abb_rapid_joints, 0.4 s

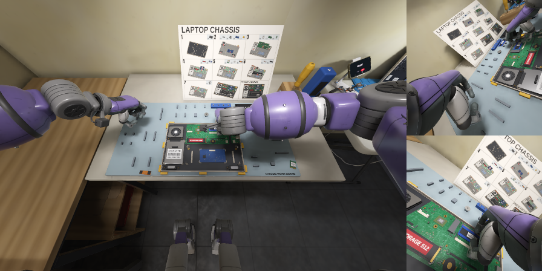R joints 99 35 -107 113 25 -72 97, 482 -66 18, 0 0 -100, 100 0 0, 7, tips 18 31 107, 18 63 108, 7 43 74, -10 40 66. L joints 92 74 -86 116 61 -39 21, 474 250 84, 0 0 -100, -87 50 0, 5, tips 18 -32 106, 18 -62 108, 7 -43 74, -10 -40 66. Torso joints 407. Base. Head 0 60. Camera 161 0 510, 50 0 -87, 0 -100 0
T_ROB_R: MoveAbsJ [99.4,34.6,-106.6,112.7,25.3,-72.5,96.8], vmax, fine, tool0;
T_ROB_R: g_MoveTo 6.6;
T_ROB_R: Set_thumb [17.5,31.4,107.0];
T_ROB_R: Set_index [17.7,62.9,108.1];
T_ROB_R: Set_middle [6.5,43.1,73.7];
T_ROB_R: Set_ring [-9.9,40.1,65.8];
T_ROB_L: MoveAbsJ [92.3,74.4,-85.8,116.4,60.9,-39.1,21.5], vmax, fine, tool0;
T_ROB_L: g_MoveTo 5.2;
T_ROB_L: Set_thumb [17.7,-32.3,106.2];
T_ROB_L: Set_index [18.3,-61.8,107.7];
T_ROB_L: Set_middle [6.6,-43.2,74.1];
T_ROB_L: Set_ring [-9.7,-40.1,65.8];
Set_torso [407.4];
Set_base [0.0,0.0,0.0];
Set_head [0.0,60.0];

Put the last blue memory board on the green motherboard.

T_ROB_R: MoveAbsJ [104.5,38.7,-108.4,114.7,27.4,-63.3,88.7], vmax, fine, tool0;
T_ROB_R: g_MoveTo 28.9;
T_ROB_R: Set_thumb [15.5,15.2,110.5];
T_ROB_R: Set_index [15.5,81.3,112.6];
T_ROB_R: Set_middle [6.5,43.0,73.8];
T_ROB_R: Set_ring [-9.9,40.3,65.8];
T_ROB_L: MoveAbsJ [92.3,74.5,-85.8,116.4,60.9,-39.2,21.5], vmax, fine, tool0;
T_ROB_L: g_MoveTo 5.0;
T_ROB_L: Set_thumb [17.7,-32.1,106.3];
T_ROB_L: Set_index [18.3,-61.7,107.7];
T_ROB_L: Set_middle [6.6,-43.3,74.3];
T_ROB_L: Set_ring [-9.7,-39.4,65.2];
Set_base [-0.1,0.0,0.0];
Set_head [-0.1,60.0];
